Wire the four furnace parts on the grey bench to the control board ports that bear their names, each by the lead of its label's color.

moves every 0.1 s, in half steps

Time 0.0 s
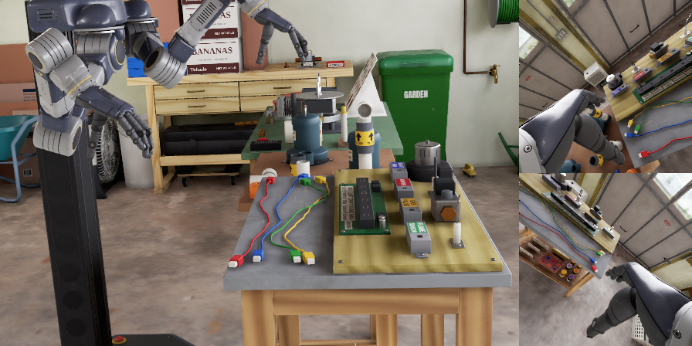C514 R425580619500600500600500492096t515488623i521606624m504606625r487607622l472604602e381578672 L512552759500600500400500508096t515512623i521394624m504394625r487393622l472396602e432555771

R498498503 L498498503
B501498500
B503492500
B506484500
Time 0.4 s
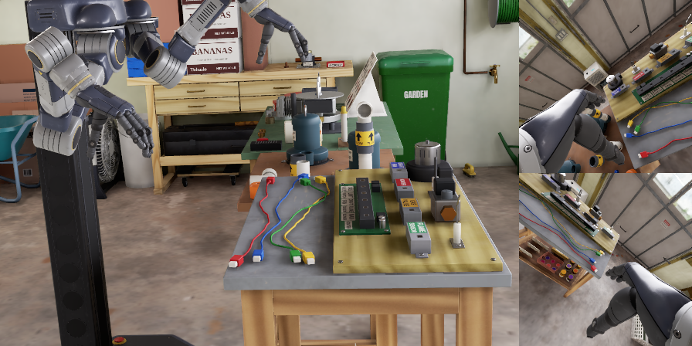C514 R426579618500600500600500492096t515488623i521606624m504606625r487607622l472604602e381578671 L512552758500600500400500508096t515512623i521394624m504394625r487393622l472396602e432555770

B508477499
B511470499
B514463499
B516457499
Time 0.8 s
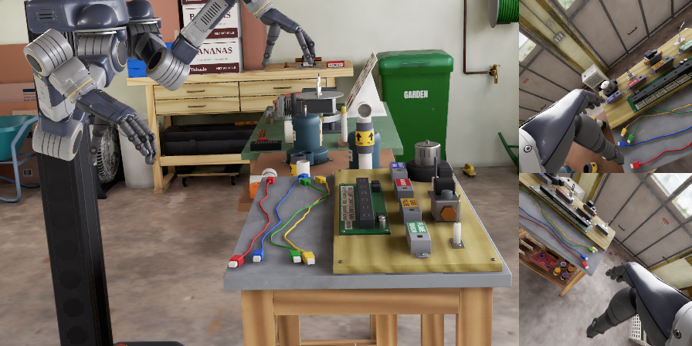C514 R429580602500600500600500492096t515488623i521606624m504606625r487607622l472604602e385578658 L516552742500600500400500508096t515512623i521394624m504394625r487393622l472396602e436555757

L499500502 B517453498
B518449498
B519446499
B520444499
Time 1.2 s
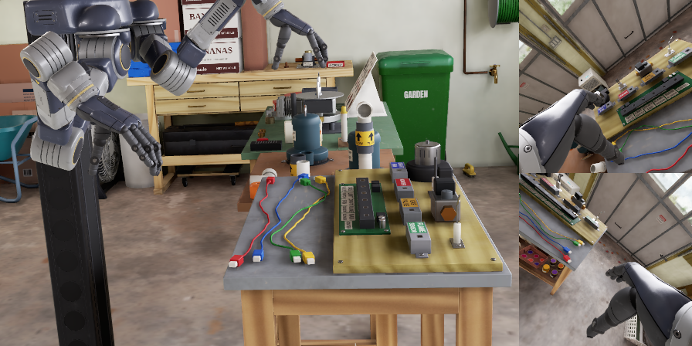C514 R435580579500600500600500491096t515488623i521606624m504606625r487607622l472604602e390578635 L522552718500600500400500509096t515512623i521394624m504394625r487393622l472396602e442555734

B521444498
B521444498
B520446498
B518449499
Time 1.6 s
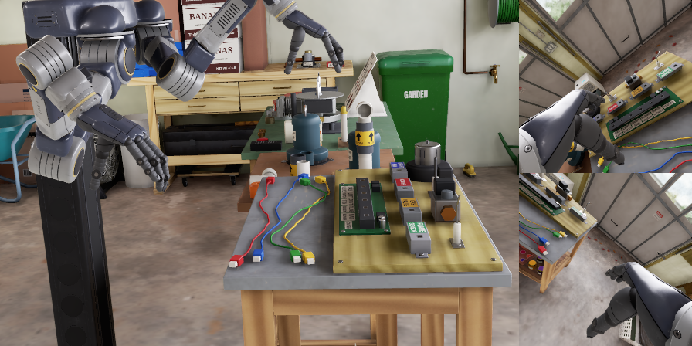C514 R441580553500600500600500491096t515488623i521606624m504606625r487607622l472604602e396578610 L529552692500600500400500509096t515512623i521394624m504394625r487393622l472396602e448555708

B517452499
B516457499
B514462499
B511469499
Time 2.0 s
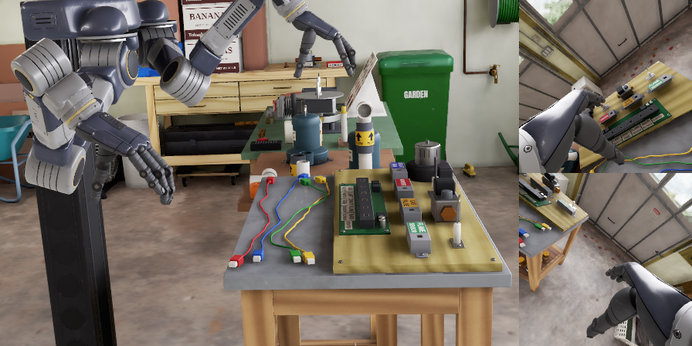C514 R445580534500600500600500490096t515488623i521606624m504606625r487607622l472604602e401578591 L534552673500600500400500510096t515512623i521394624m504394625r487393622l472396602e453555688

B509476499
B507483499
B504490500
hold
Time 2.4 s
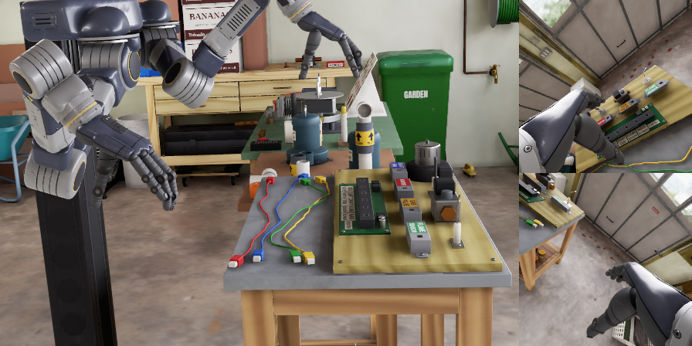C514 R447580528500600500600500490096t515488623i521606624m504606625r487607622l472604602e403578582 L535552666500600500400500510096t515512623i521394624m504394625r487393622l472396602e456555680

hold
hold
hold
hold
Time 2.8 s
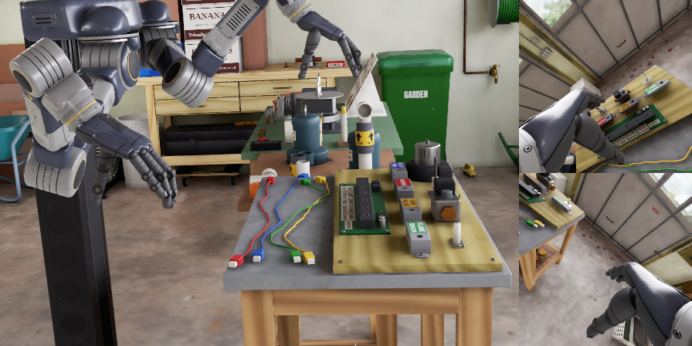C514 R446579529500600500600500490096t515488623i521606624m504606625r487607622l472604602e403578582 L535552667500600500400500510096t515512623i521394624m504394625r487393622l472396602e456555680

L498500499
R499506502e500508500 L498508503e500508500
R497518505e500522500 L497520505e500522500
R497528505e500530500 L498528503e500530500
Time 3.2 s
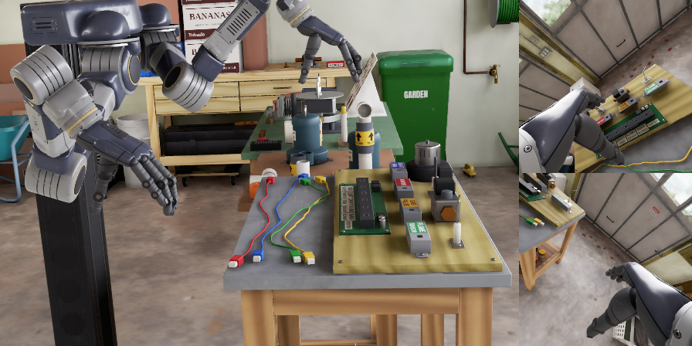C514 R446583528500600500600500490096t515488623i521606624m504606625r487607622l472604602e403580582 L535556667500600500400500510096t515512623i521394624m504394625r487393622l472396602e455557680

R498522503e501524498 L498522503e500524500
R499510502
L498500503
hold
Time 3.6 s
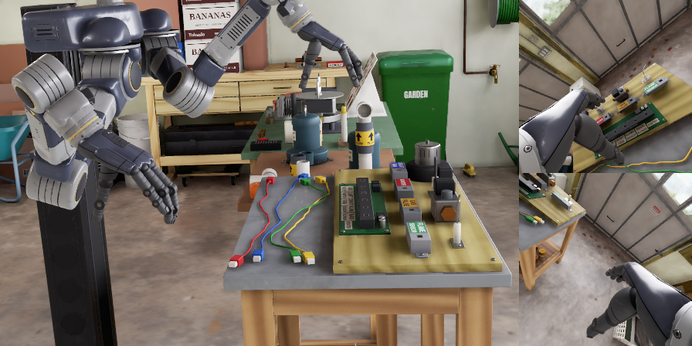C514 R446585528500600500600500490096t515488623i521606624m504606625r487607622l472604602e403583582 L535558667500600500400500510096t515512623i521394624m504394625r487393622l472396602e456560680

R498498503
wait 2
Li499500500m500508500r500502501
Li497500500m500530494r500525500l501510505
Li495500500m501553474r501555484l504540505
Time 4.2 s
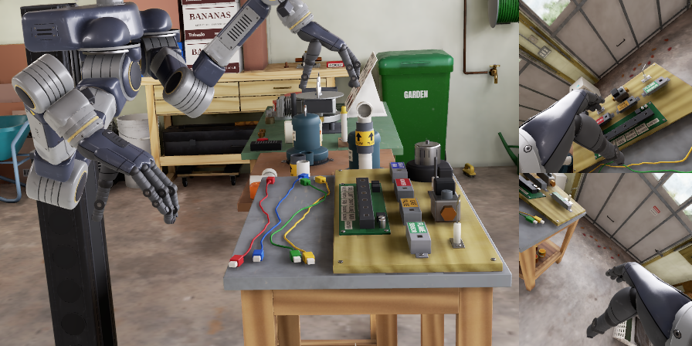C514 R446585528500600500600500490096t515488623i521606624m504606625r487607622l472604602e403583582 L535558667500600500400500510093t515512623i519394624m504414623r487408623l472401605e455560680

Li495500500m502552453r502560458l507562484
Lm502531457r502539446l506553457
Ll503525456
Ll500503472
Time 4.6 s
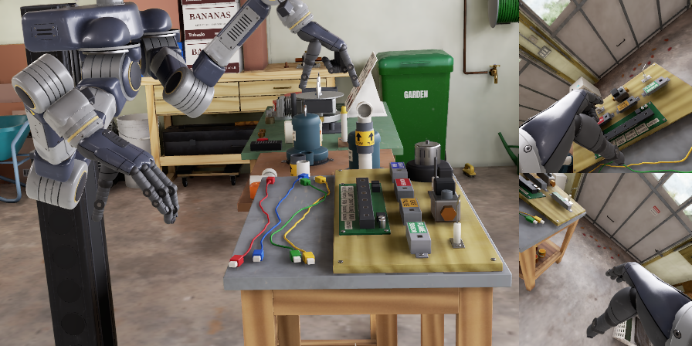C514 R446585528500600500600500490096t515488623i521606624m504606625r487607622l472604602e403583582 L535558667500600500400500510072t515512623i515395624m506456576r490460568l479462566e455560680

Lm500500498r500500496l500500493
Lm500500499l501500498
Ri499500500m500495500r500499500 Ll501500498
Ri497500500m500471496r500482501l500495503
Ri495500500m501446477r501452490l503467506
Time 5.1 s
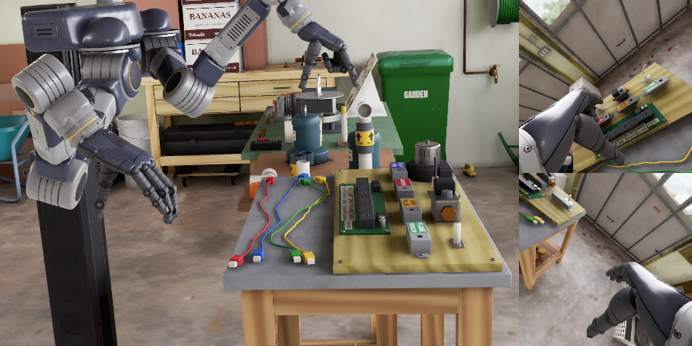C514 R446585528500600500600500490096t515488623i520606624m504597625r487602622l472603603e403583582 L535558667500600500400500510072t515512623i515395624m506456575r490460567l479461561e455560680

Ri495500500m502447460r502437461l507440489
Rm502468455r502455449l507442460
Rl502469454
Rm500499489r501498480l500494469
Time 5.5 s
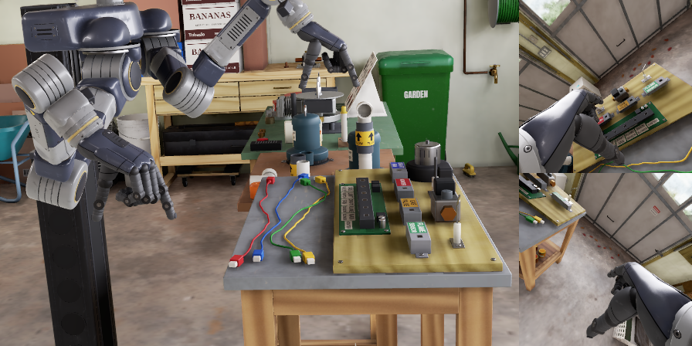C514 R446585528500600500600500490072t515488623i515605624m506544578r490540575l478537572e403583582 L535558667500600500400500510072t515512623i515395624m506457575r490460567l479461560e455560680

Rm500499496l501502489
Rt500501500i500496501r500500495l501501496 Lt500498500i500504501
R502498508t500510502i500485502 L498500511t500490502i500516502
R509498518498500499500t500512501i500483501 L495500521500498500500t500487501i500517501
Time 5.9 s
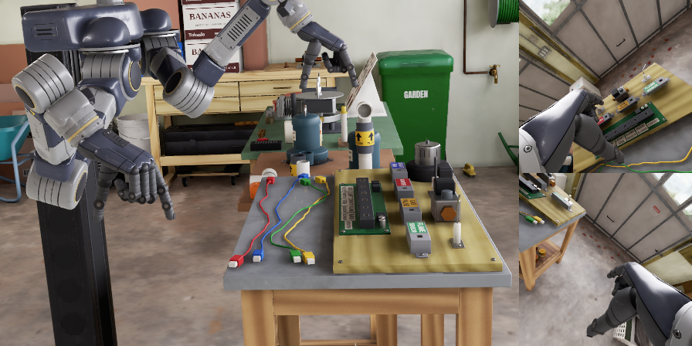C514 R447585529500600500600500490066t515490624i515600625m506543574r490540567l479539560e403583582 L535558667500600500400500510066t515509624i515400625m506457575r490460567l479461560e456560680

R521500536496498499500t500515501i500487501 L493500542504496501500t500485501i500513501
R533500551493498500500t500511500i500489500 L492502565507494500500t500489500i500511500
R542502565490496500500t500512500i500488500 L491506581509494501500t500489500i500512500
R548504574490496500500t500512500i500489500 L489510590511492502500t500488500i500510500
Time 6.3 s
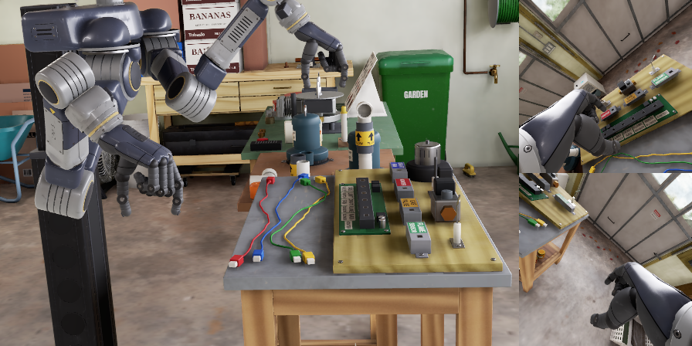C514 R454586538500600495600500492041t515507625i515582626m506543574r490540566l479539560e405590586 L534559680499600505400499506041t515493625i515419626m506457575r490460567l479461560e457564681

R551506578488496499500t500511500i500488500 L489512594513490502500t500489500i500512500e497508501
R552506579488494499500t500510500i500495500 L487516593513488502500t500490500i500505500e489508498
R551508578488494499500t500509500i500494500 L487520590513488502500t500491500i500506500e499516504
R552510577488494499500t500499499i500496499 L488524591515488503500t500497500i500507499m500500499r500500499e498514503
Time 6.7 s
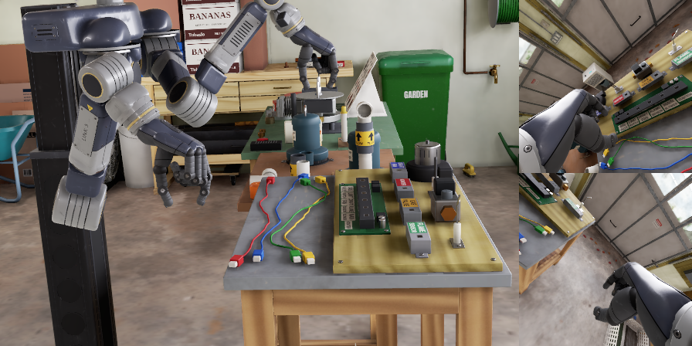C514 R465587555500599485600499496023t515520625i515572626m506543574r490540566l479539560e410598593 L531562700497599514400498497023t515480625i515428626m506457575r490460567l479461560e457567682

R552512577486496500500t500509498i501485497m500500498r500500498l500500498 L490530593515488503500t500501500i500502500m499500500e493516503
R552514577486496500500t500504500i500499500m500501500r501500500l500499500 L489534590513490502500t500497499i500504499m499500500e500526510
R551516578488494499500t501510499i501493499m500501500r500500499l500500499 L489540587513490502500t501485497i502513497m500500498r500500498l500499498e508538517
R551518578488494499500t500500501i499506501m500500501r500500501l500500501 L488544584513488502500t500496500i500499500m501500500r501500500l500499500e507544522
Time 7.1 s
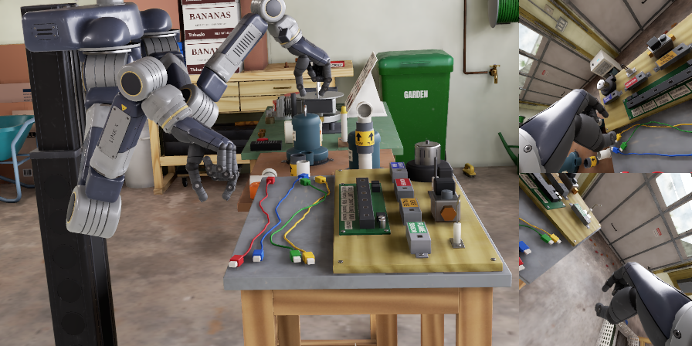C514 R477591571501597475600499499014t515526624i516565625m506544573r490540565l478539559e414605599 L529570720494597523401496489014t515475624i516435625m506457574r490460565l479461560e457572684

R550522576488494499500m500500501 L489550580513488502500r500500501e503548524
R548524574487494498500 L491554576513490502500r500500501l500500501e499552526
R548528574486496500500 L492560572515490503500e494554530
R548530574486496500500 L491564569513488502500
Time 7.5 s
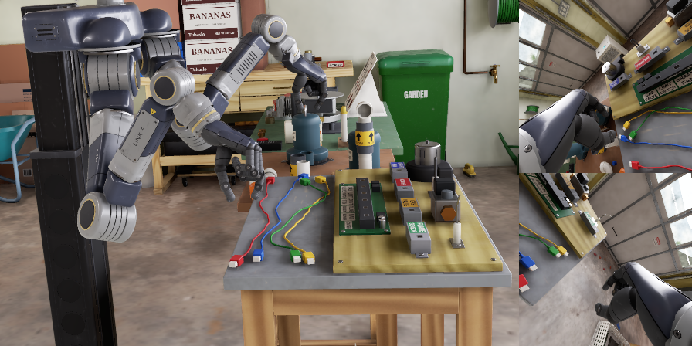C514 R488596587502594466600499503016t515525624i515568625m506544574r490540566l478539560e418610607 L527582736490594533402496480016t515475624i516431625m507457574r490460566l478461560e457583690

R548534572487494498500e511522541 L492570565513488502500
R545540569488494499500e507522543 L493574560514490500500e479570549
R541546567487496501500e504522551 L493578553514490500500
R541550564486496500500e498522559 L493582549513488502500
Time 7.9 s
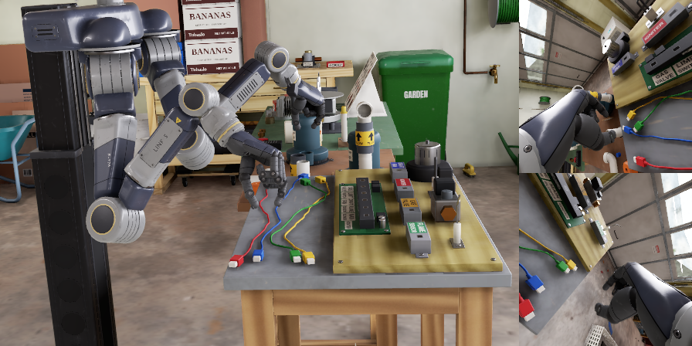C514 R498605602504590457600499507016t515525624i515569625m506544574r490540566l478539560e420615617 L526598750486590541404498472017t515475624i516431625m507457574r490460566l478461560e452597700

R539556560487494498500 L496586541513488502500
R536562557487494498500 L495588535512490501500
R530562548488496499500 L496584531512492501500
R524558539491496499500 L496574527509492501500
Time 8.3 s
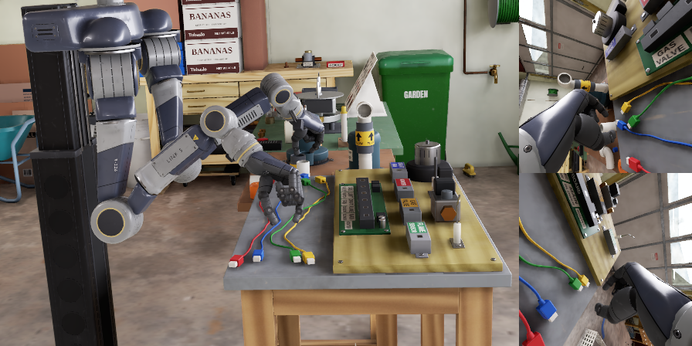C514 R507618614506586449599500511016t515525624i515569625m506544574r490540566l478539560e417619634 L525617758481585548407499464017t515475624i516431625m507457574r490460566l478461560e443608711

R518546527493498500500 L496556517504494501500
R510532517496498499500 L496538509503498499500
R504516508 L498520503
R499506502
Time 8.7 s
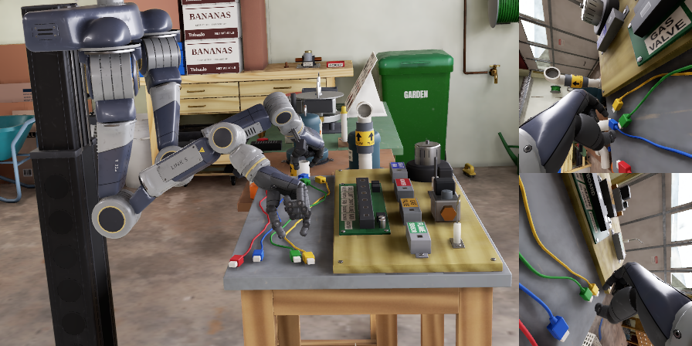C514 R510626618507584446599500512016t515525624i515569625m506544574r490540566l478539560e415620647 L524626761479584550408500462017t515475624i516431625m507457574r490460566l478461560e440612716

R497500501
hold
hold
hold
hold
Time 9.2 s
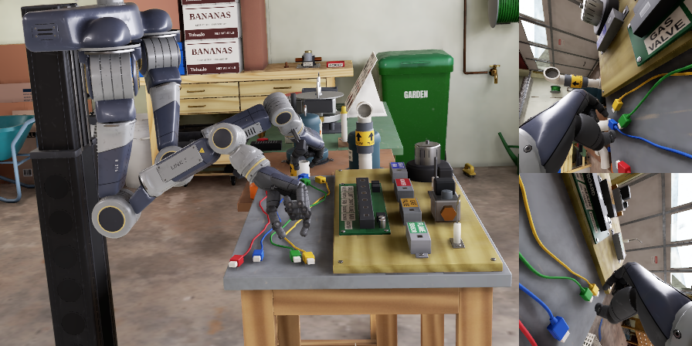C514 R510626618507584446599500512016t515525624i515569625m506544574r490540566l478539560e415620647 L524626761479584550408500462017t515475624i516431625m507457574r490460566l478461560e440612716

R494498501 L496498502
hold
hold
hold
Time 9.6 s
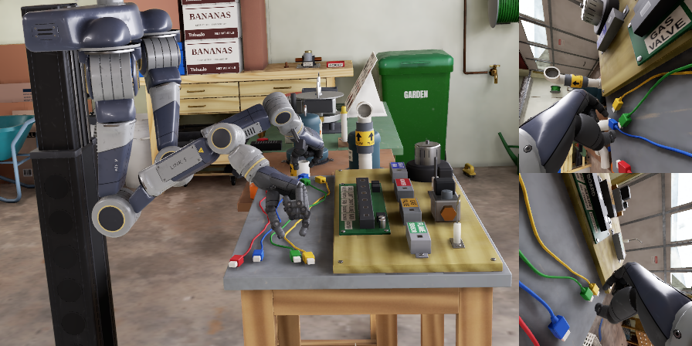C514 R509626618507584446599500512016t515525624i515569625m506544574r490540566l478539560e414620649 L524626761479584550408500462017t515475624i516431625m507457574r490460566l478461560e440612716

R498502506494500498500e496496538 L500504500508498503500
R498506511485500497500e488490577 L501510498514498507500
R496512517478502497500e478482592 L502518497520498509500
R493518517472502498500e469476583 L502520497526498511500
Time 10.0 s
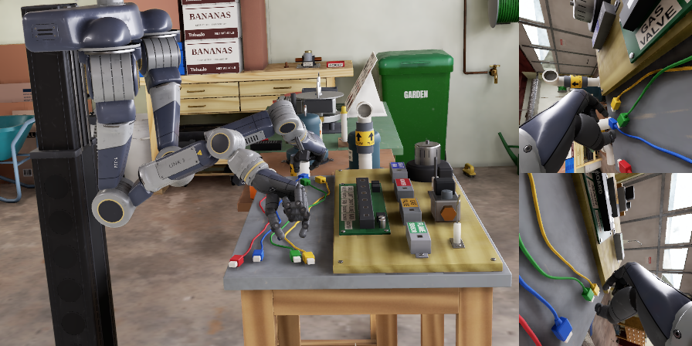C514 R509627620508577436599500511016t515525624i515569625m506544574r490540566l478539560e412618662 L525629761474576560408500460017t515475624i516431625m507457574r490460566l478461560e440612716

R494522515471500497500e465474566 L502522497530498513500
R495524511471500497500e467476548 L501524496528498512500
R495526507475500497500e473480535 L499528497522498507500
R497528505481500496500e482486526 L498532499514498505500
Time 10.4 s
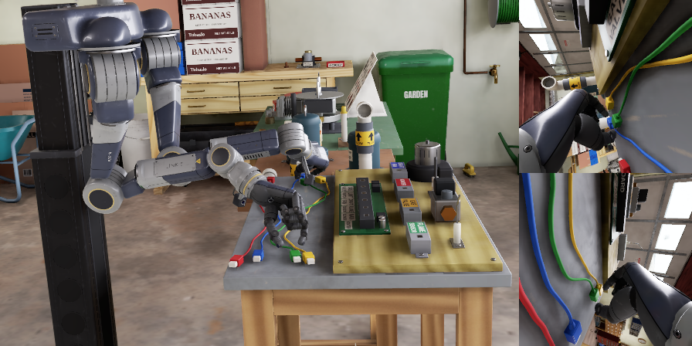C514 R508632621509563423599500511016t515525624i515569625m506544574r490540566l478539560e405612673 L525634760468561572409500459017t515475624i516431625m507457574r490460566l478461560e440612717

R498526503489500498500e490492515 L497528501
R499524502e497496505 L497522501
R499518494 L498512499
R501510488500500500500 L498504499
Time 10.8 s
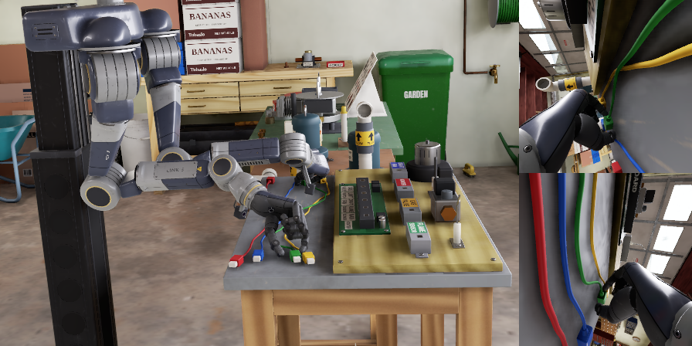C514 R509637621509560421599500512016t515525624i515569625m506544574r490540566l478539560e403611675 L525638760467560573409500458017t515475624i515431625m507457574r490460566l478461560e440613718

R501504484
R501502484
R500502490 Li499500500
R498502496i500501500 L499500502t501501500
